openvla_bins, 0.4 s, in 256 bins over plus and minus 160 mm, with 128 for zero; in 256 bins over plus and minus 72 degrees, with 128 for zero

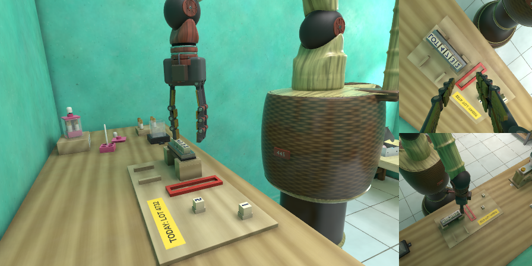R -29 -3 602, 4 97 26, 96 4 -28, 54. Camera 295, -4 -97 -26

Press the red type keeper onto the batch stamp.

135 138 110 131 188 144 104
